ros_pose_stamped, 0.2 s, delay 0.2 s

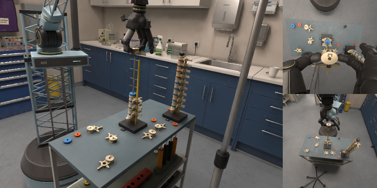R 706 312 414, -14 2 -99, -34 94 7, 41, tips 0 -34 158, 30 95 176, 0 30 160, -30 95 176. Camera 1521 -140 557, -79 49 -36, 50 86 6
pose: {position: {x: 0.7061, y: 0.3124, z: 0.4141}, orientation: {x: 0.175, y: -0.982, z: -0.022, w: 0.069}}
gripper: {position: 0.0407}
thumb: {thumb_x: 0.0000, thumb_y: -0.0342, thumb_z: 0.1577}
index: {index_x: 0.0303, index_y: 0.0947, index_z: 0.1763}
middle: {middle_x: 0.0000, middle_y: 0.0298, middle_z: 0.1604}
ring: {ring_x: -0.0303, ring_y: 0.0947, ring_z: 0.1763}

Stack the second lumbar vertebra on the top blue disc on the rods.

pose: {position: {x: 0.7061, y: 0.3118, z: 0.4056}, orientation: {x: 0.174, y: -0.982, z: -0.022, w: 0.069}}
gripper: {position: 0.0262}
thumb: {thumb_x: 0.0000, thumb_y: -0.0290, thumb_z: 0.1564}
index: {index_x: 0.0303, index_y: 0.0946, index_z: 0.1764}
middle: {middle_x: 0.0000, middle_y: 0.0217, middle_z: 0.1578}
